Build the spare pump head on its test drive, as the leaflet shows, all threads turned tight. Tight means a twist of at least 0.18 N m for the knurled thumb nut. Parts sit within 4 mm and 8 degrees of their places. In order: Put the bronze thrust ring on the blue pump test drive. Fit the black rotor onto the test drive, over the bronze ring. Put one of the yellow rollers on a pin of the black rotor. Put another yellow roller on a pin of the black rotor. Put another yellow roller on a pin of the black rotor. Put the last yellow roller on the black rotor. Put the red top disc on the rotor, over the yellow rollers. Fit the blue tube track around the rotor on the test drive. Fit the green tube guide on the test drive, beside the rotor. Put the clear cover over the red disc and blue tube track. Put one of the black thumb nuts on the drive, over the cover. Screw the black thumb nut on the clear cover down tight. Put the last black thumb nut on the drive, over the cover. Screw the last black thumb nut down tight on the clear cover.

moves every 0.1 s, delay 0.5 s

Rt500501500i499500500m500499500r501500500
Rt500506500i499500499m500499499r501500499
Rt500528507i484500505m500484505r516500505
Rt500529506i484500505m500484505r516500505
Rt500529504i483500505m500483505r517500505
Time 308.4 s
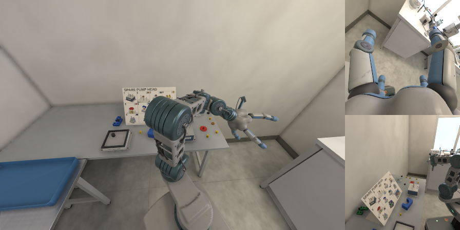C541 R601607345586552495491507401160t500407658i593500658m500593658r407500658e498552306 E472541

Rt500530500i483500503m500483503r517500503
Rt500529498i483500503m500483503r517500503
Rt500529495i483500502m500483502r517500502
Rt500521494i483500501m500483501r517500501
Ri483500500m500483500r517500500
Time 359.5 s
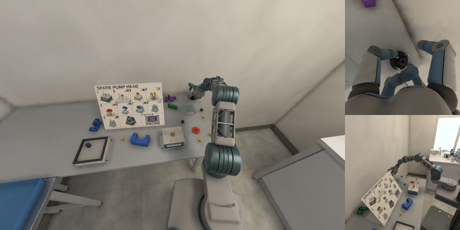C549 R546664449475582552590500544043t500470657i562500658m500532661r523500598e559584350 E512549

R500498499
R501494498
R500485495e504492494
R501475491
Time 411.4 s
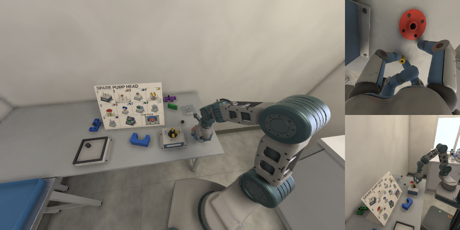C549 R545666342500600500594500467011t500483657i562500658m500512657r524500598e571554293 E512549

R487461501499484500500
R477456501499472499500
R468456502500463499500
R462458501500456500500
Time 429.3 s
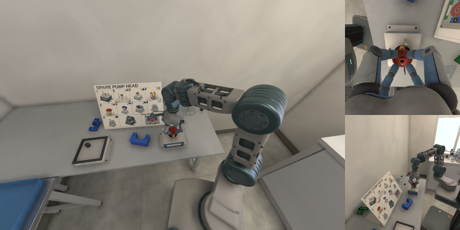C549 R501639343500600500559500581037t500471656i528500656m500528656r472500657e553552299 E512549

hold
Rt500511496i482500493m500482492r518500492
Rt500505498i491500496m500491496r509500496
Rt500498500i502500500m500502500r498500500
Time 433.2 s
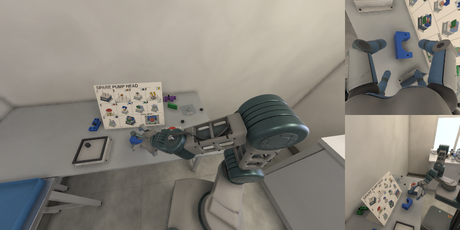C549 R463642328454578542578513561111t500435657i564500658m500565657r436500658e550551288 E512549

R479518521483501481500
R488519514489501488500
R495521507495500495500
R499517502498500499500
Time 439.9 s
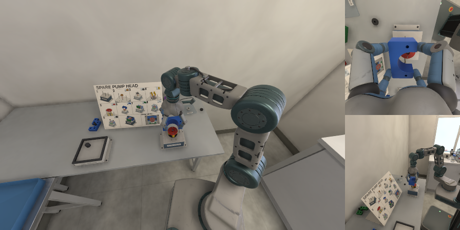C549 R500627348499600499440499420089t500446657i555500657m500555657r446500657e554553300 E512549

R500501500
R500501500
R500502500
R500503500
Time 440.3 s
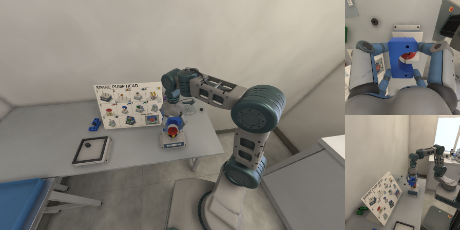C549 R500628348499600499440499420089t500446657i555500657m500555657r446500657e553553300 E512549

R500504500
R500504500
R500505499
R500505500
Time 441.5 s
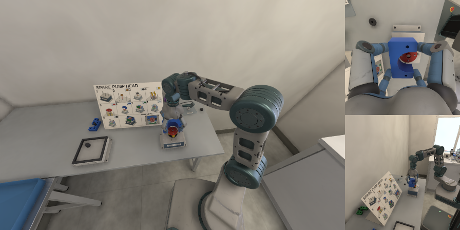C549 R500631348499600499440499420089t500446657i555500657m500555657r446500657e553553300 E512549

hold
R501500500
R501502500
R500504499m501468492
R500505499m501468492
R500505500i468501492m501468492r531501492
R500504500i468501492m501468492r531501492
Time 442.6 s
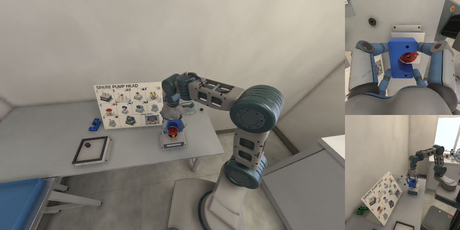C549 R500634348499600499440499420089t500446657i555500657m500555657r446500657e553553300 E512549

R500505499i468501492m501468492r531501492
R500504500i468501492m501468492r531501492
R500504500i468501492m501468492r531501492
R500504500i468501492m501468492r531501492
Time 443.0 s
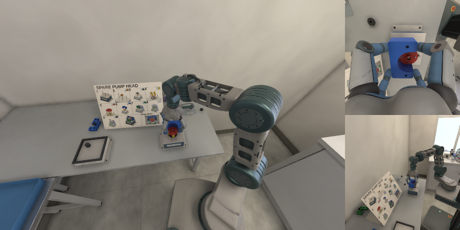C549 R501636348499600499440499420089t500446657i555500657m500555657r446500657e553554301 E512549

R500504500i468501492m501468492r531501492
R500505500i468501492m501468492r531501492
R500505500i468501492m501468492r531501492
R500504500i468501492m501468492r531501492
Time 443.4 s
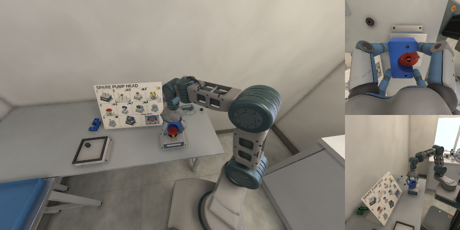C549 R500638348499600499440499420089t500446657i555500657m500555657r446500657e552554301 E512549

R500503500i468501492m502468492r531501492
R500502499i468501492m502468492r531501492
R500502499i468501492m502468492r531501492
Ri468501492m502468492r531501492
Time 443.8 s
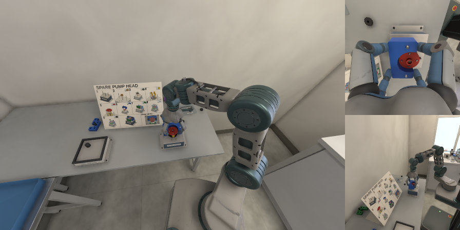C549 R500641348499600499440499420089t500446657i555500657m500555657r446500657e552554302 E512549

R500501500i468501492m502468492r531501492
Ri468501492m502468492r531501492
R500500500i468501492m502468492r531501492
Ri468501492m502468492r531501492
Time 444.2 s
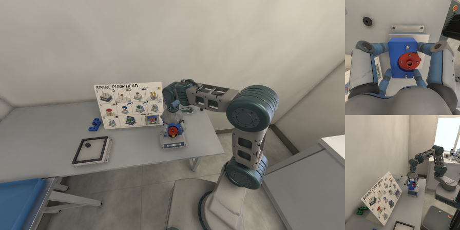C549 R500642348499600500440499420089t500446657i555500657m500555657r446500657e552554302 E512549

Ri468501492m502468492r531501492
Ri468501492m502468492r531501492
Ri468501492m502468492r531501492
R501500500t500511499i482500497m501482497r518500497
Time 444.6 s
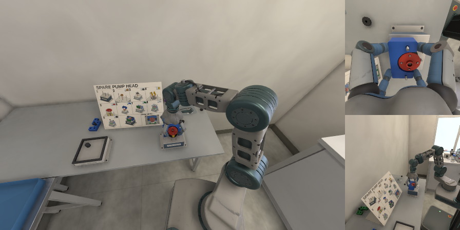C549 R500643348499600500440499420090t500446657i555500657m500555657r446500657e551554302 E512549

Rt500501500i498500500m500498500r502500500
Rt500498500i502500500m500502500r498500500
R500500500t500496500i504500500m500504500r496500500
Rt500491500i508500500m500508500r491500500
Rt500489500i510500500m500510500r489500500
hold
Rt500497500i503500500m500503500r497500500
hold
Rt500501500i499500500m500499500
hold
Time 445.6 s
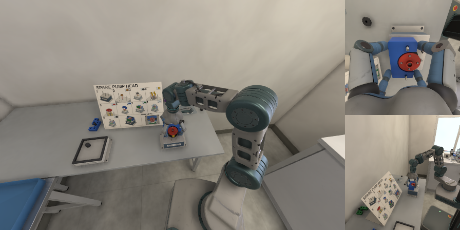C549 R500643348499600500440499420109t500436657i564500657m500564657r436500658e551554302 E512549

hold
R500495500
R500489500501500500500
R500479501502501501500
R500470503505502502500
R502467509514507506500
R504469515523512511500
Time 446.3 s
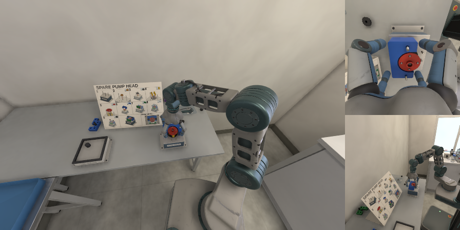C549 R500643348499600499440499420112t500434657i566500657m500566657r434500658e552554302 E512549

R506470520528515514500
R507473525529517517500
R507481535524521521500
R508491545516525525500
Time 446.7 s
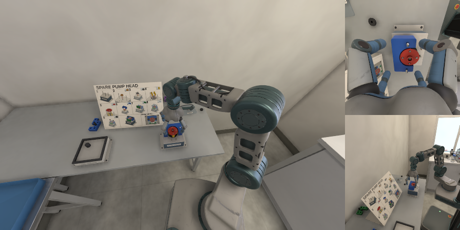C549 R500633349496600506438503422112t500434657i566500657m500566657r434500658e557552296 E512549

R509504552503527525500
R509515555492526524500
R509523554485525521500
R509526551481524518500
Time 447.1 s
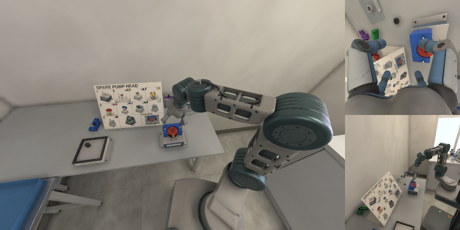C549 R502620360481587546419513442112t500435657i566500657m500565657r435500658e569549285 E512549

R507525545481521514500
R506523538483518511500
R505518529487515509500
R504514523490512506500
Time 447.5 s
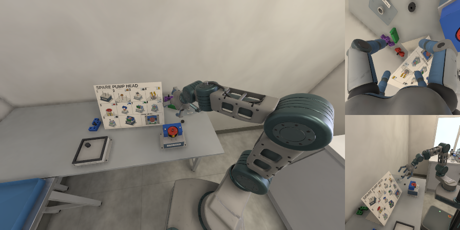C549 R506624385473580554404479484112t500435657i566500657m500565657r435500658e564551294 E512549

R503509516493508504500e498513520
R501506509496504502500
R501502503498502501500
hold
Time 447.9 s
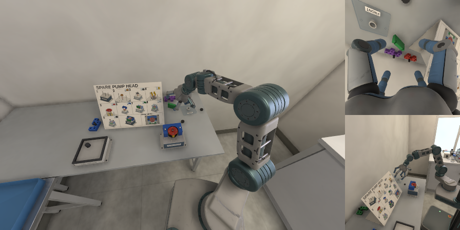C549 R508633400472587542408463515112t500435657i566500657m500565657r435500658e558558312 E512549

hold
R500500500
Rt500510500i496500500m500490500r512500500
Rr512500501
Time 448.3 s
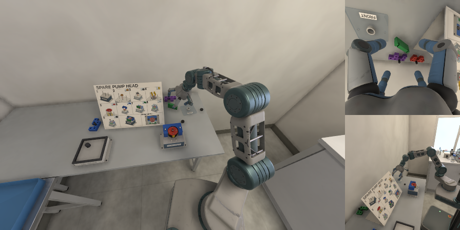C549 R509637406472589536412461528112t500435657i566500657m500565657r435500658e557562319 E512549

Ri497500500r506500503
Rr516500498
Rr516500498
Rr516500498
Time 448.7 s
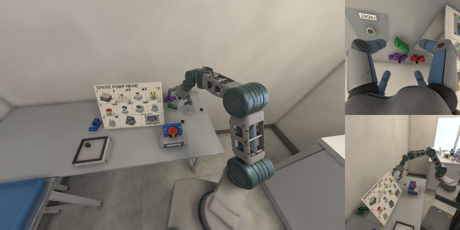C549 R509637406472589536413461529109t500436657i565500657m500564657r436500658e557562319 E512549

Rr515500496
Rr515500496
Rr515500495
Rr514500494
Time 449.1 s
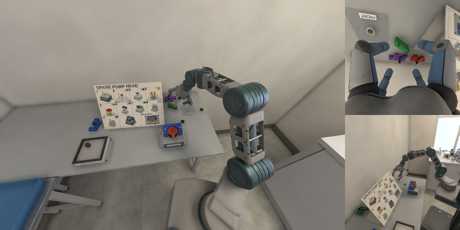C549 R509637406472589536413461528093t500444657i562500657m500556657r453500658e557562319 E512549

Rr514500494
Rr514500493
Rr513500492
Rr513500492
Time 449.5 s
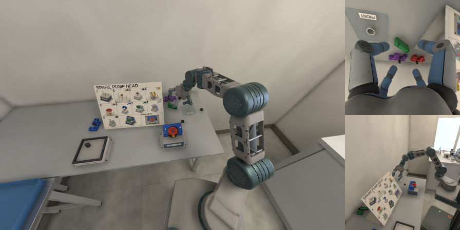C549 R509637406472589536413461528093t500444657i562500657m500556657r470500654e557562319 E512549

Rr512500491
Rr512500491
Rr511500490
Rr510500490
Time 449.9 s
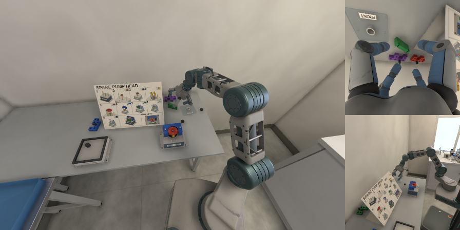C549 R509637406472589536413461528093t500444657i562500657m500556657r488500645e557562319 E512549

Rr510500489
Rr509500489
Rr509500489
Rr508500488
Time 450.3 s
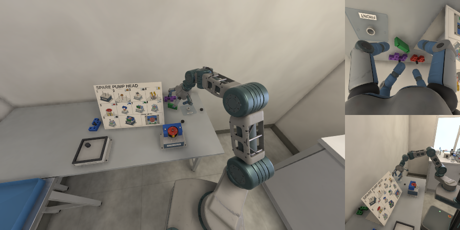C549 R509637406472589536413461528093t500444657i562500657m500556657r500500636e557562319 E512549

R500501500r507500489
R498504503498500498500r506500489
R494509507495500495500r506500488
R488518515490500490500r505500488
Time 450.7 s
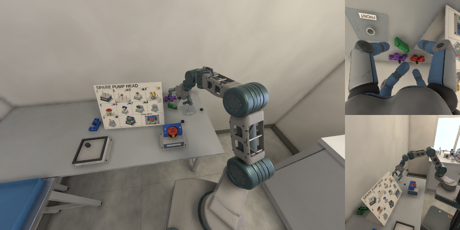C549 R509637406472589536413461528093t500444657i562500657m500556657r511500624e557562319 E512549

R483526520485500486500r504500488
R481532523483500484500r503500491
R481533521484501485500r502500495
R487530513490501490500
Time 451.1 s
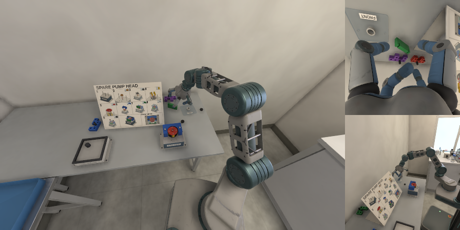C549 R508639407475591533411465530093t500444657i562500657m500556657r519500611e554563322 E512549

R493526506495500495500
R500518502
R500512501
R500506500
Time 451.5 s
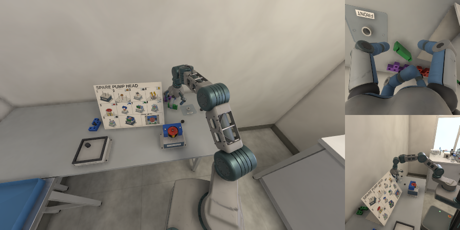C549 R502651415495599510407492535092t500444657i562500657m500556657r523500599e534580343 E512549

hold
hold
hold
hold
